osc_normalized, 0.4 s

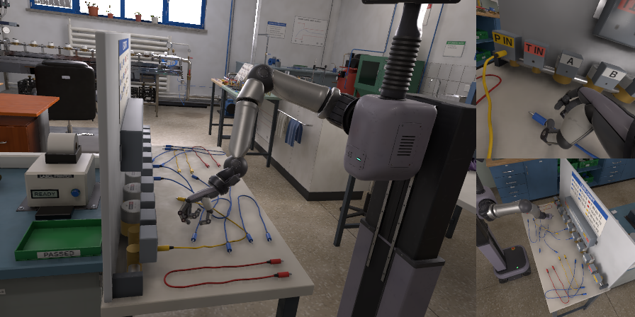R 540 -49 880, 14 51 -85, 97 -26 0, 12, tips 14 22 90, 14 57 92, 6 37 62, -8 34 55. Base. Camera 685 727 1352, -29 -90 -32, -96 27 10

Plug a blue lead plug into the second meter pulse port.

[0.011, 0.073, -0.141, 0.003, 0.003, -0.042, 0.83, 0.009, 0.029, 0.002, 0.004, -0.031, 0.000, 0.000, 0.000, 0.000, 0.000, 0.000, 0.000, 0.000, 0.000, 0.000]
